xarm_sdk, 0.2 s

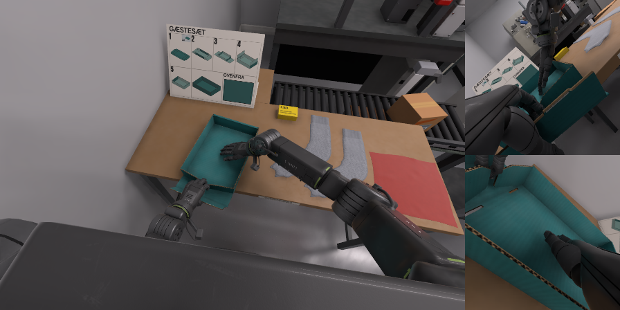R 493 33 799, -2 -8 -100, 34 94 -8, 25, tips 46 87 62, 22 120 81, 4 129 86, -15 122 81, -33 101 75. L 335 143 826, 39 -10 -92, -89 22 -40, 44, tips 12 -4 106, 17 -57 105, 3 -65 105, -10 -59 102, -23 -61 92. Base. Head 8 59. Camera 117 10 1474, 51 7 -86, 14 -99 0
right.set_servo_cartesian([492.8, 33.2, 798.7, -175.6, 0.4, 160.2])
right.set_gripper_position(262)
right.move_thumb(46.4, 87.1, 62.5)
right.move_index(22.3, 120.2, 80.9)
right.move_middle(3.5, 128.7, 85.7)
right.move_ring(-14.7, 122.0, 81.3)
right.move_little(-33.2, 100.9, 74.7)
left.set_servo_cartesian([334.6, 142.6, 826.1, -156.4, -0.1, -103.6])
left.set_gripper_position(465)
left.move_thumb(12.4, -4.3, 106.1)
left.move_index(17.2, -57.1, 105.1)
left.move_middle(3.2, -64.8, 105.2)
left.move_ring(-10.5, -59.0, 102.4)
left.move_little(-23.4, -60.6, 92.0)
base.move(0.0, 0.0, 0.0)
head.move(8.3, 58.8)

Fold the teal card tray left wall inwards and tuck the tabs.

right.set_servo_cartesian([491.0, 30.0, 791.9, -173.0, 0.0, 160.2])
right.set_gripper_position(107)
right.move_thumb(47.2, 87.1, 62.7)
right.move_index(22.3, 120.3, 80.9)
right.move_middle(4.6, 111.0, 100.7)
right.move_ring(-14.8, 122.0, 81.3)
right.move_little(-32.9, 101.3, 74.2)
left.set_servo_cartesian([340.2, 140.9, 831.3, -161.8, -0.1, -103.6])
left.set_gripper_position(448)
left.move_thumb(12.2, -5.4, 105.7)
left.move_index(17.2, -56.6, 105.1)
left.move_middle(3.2, -64.1, 105.3)
left.move_ring(-10.5, -57.0, 102.3)
left.move_little(-23.4, -58.6, 92.0)
base.move(0.0, 0.2, 0.0)
